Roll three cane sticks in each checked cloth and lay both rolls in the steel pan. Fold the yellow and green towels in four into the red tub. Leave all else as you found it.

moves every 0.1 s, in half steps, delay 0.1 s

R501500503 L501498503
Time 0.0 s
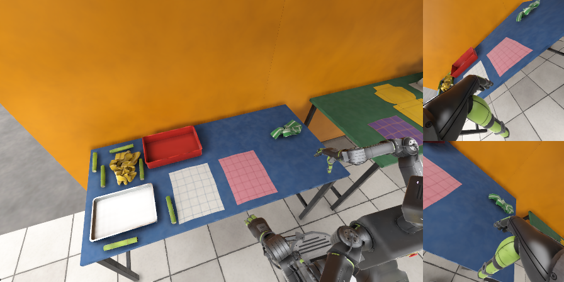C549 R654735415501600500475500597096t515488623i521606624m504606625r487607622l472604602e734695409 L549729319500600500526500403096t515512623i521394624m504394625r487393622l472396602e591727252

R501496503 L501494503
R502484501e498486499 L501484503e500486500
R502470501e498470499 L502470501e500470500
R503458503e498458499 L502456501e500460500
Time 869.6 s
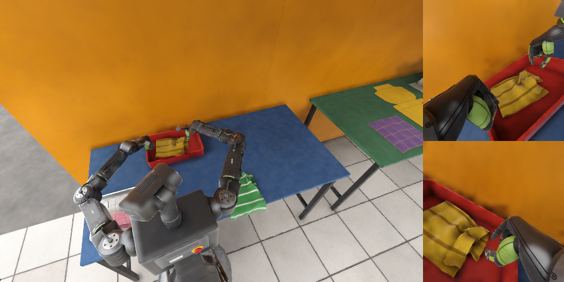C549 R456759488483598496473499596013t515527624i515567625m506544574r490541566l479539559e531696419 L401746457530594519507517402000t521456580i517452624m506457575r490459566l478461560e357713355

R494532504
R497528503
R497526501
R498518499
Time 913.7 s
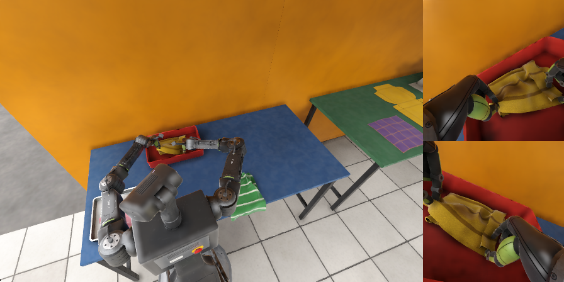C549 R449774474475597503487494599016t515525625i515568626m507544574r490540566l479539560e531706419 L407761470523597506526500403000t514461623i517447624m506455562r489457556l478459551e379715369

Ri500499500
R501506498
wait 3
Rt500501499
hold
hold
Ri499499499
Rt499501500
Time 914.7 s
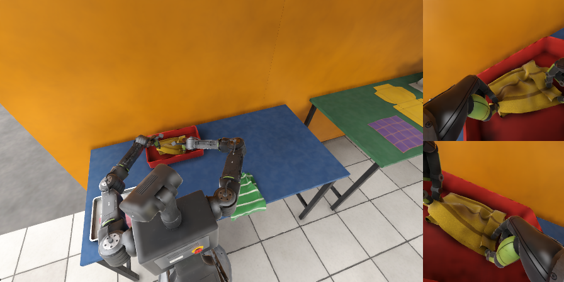C549 R449775474475597503487494599015t515526624i515567625m507544574r490540566l479539560e531706419 L407761470523597506526500403000t514461623i517447624m506455562r489457556l478459551e379715369

hold
Rt500501500i501498500
Rt501508499i502491499m500500499r500500498l500500498
Rt502516496i503483495m500500497r500500497
R501506496t502523493i503477492l501500497
Rt502520493i503481492m500500497r500500497l501501497
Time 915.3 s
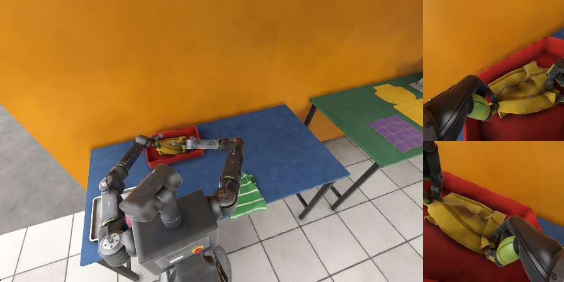C549 R449775474476597503487494599000t516536622i517556622m507544572r490540564l479539558e531706419 L406761470523597506526500403000t514461623i517447624m506455562r489457556l478459551e379715369

R500502496t501514495i502488495m500500497r500500497
R499504497t501515495i502487495m500500497l501500498
Rm500500497r500500497l500500498
Rt501516494i503485494m500500497l500500498
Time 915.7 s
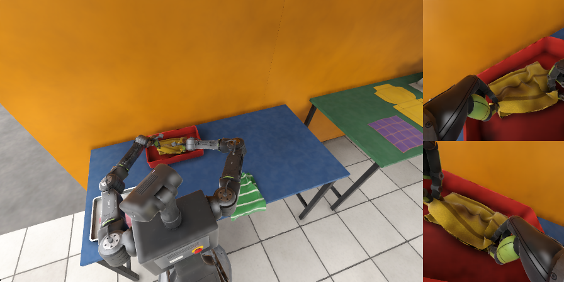C549 R449775474475597503487494599000t516539621i517554622m507544569r490540561l479540555e531707419 L407761470523597506526500403000t514461623i517447624m506455562r489457556l478459551e379715369

R501506498t501517494i503484494m500500497r500501497l500500498
Rt501517493m500500497r500501497l500501498
Rt501518493i501483493m500500497l500501498
Rt501519492i500483492m500501498r500501498
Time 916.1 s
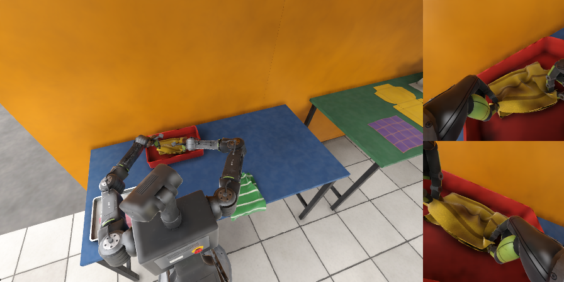C549 R449775474475597503487494599000t517539622i521553623m507544565r490541558l479540553e531707419 L407761470523597506526500403000t514461623i517447624m506455562r489457556l478459551e379715370

Ri501482492m500501498l500501499
Rr500501499
Rr499502499
Rt503520492
hold
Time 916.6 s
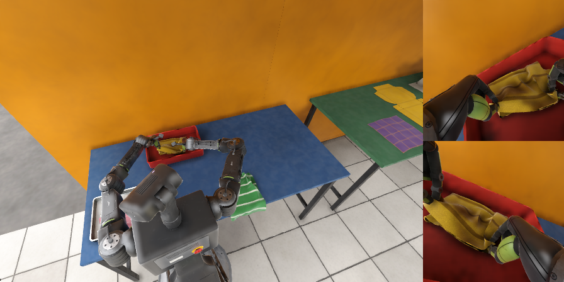C549 R449775474475597503487494599000t515539623i517553624m507545562r490543556l478541551e531707419 L406761470523597506526500403000t514461623i517447624m506455562r489457556l478459551e379715369

Rt503521492i504482491
hold
Ri504481491
R501506496
hold
hold
Rt503521491
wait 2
R501498498
hold
R500492500
